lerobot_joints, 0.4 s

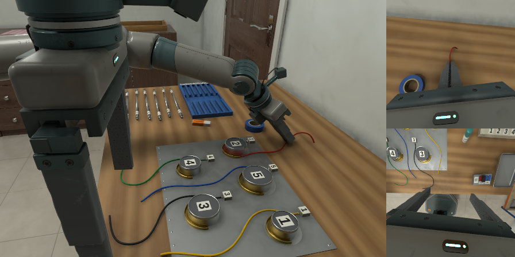R joints 114 25 -91 97 -67 97 -107, 568 -78 1021, 0 0 -100, 0 -100 0, 128. L joints 95 22 -119 40 92 -41 46, 976 346 819, 64 9 -76, 30 -94 14, 4. Torso joints 551. Camera 638 -288 1228, 7 86 -50, 100 -8 1
{"right_j1.pos": 114.1, "right_j2.pos": 24.6, "right_j3.pos": -90.6, "right_j4.pos": 96.7, "right_j5.pos": -67.2, "right_j6.pos": 96.7, "right_j7.pos": -106.7, "right_grip.pos": 100, "left_j1.pos": 94.9, "left_j2.pos": 21.8, "left_j3.pos": -118.9, "left_j4.pos": 39.6, "left_j5.pos": 92.2, "left_j6.pos": -40.7, "left_j7.pos": 46.4, "left_grip.pos": 3, "t1.pos": 550.7}

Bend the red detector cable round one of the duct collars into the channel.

{"right_j1.pos": 114.1, "right_j2.pos": 24.6, "right_j3.pos": -90.6, "right_j4.pos": 96.6, "right_j5.pos": -67.2, "right_j6.pos": 96.7, "right_j7.pos": -106.7, "right_grip.pos": 100, "left_j1.pos": 91.8, "left_j2.pos": 18.2, "left_j3.pos": -114.8, "left_j4.pos": 28.8, "left_j5.pos": 96.3, "left_j6.pos": -42.1, "left_j7.pos": 37.0, "left_grip.pos": 4, "t1.pos": 550.7}
